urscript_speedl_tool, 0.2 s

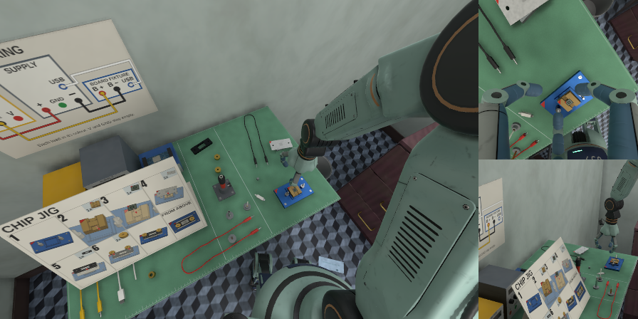R 201 630 306, -1 100 6, 69 5 -72, 57, tips 0 -35 138, 32 19 139, -32 18 140. Base. Camera 709, 0 87 49, 100 0 0

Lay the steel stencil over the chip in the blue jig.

speedl(in_tool([0.119, -0.179, -0.002, 0.30, 0.26, -1.25]), a=5)
rq_move(145)
set_thumb([0.000, -0.012, 0.005])
set_index([0.000, 0.000, 0.000])
set_middle([0.000, 0.000, 0.000])
set_base([0.000, 0.000, 0.00])
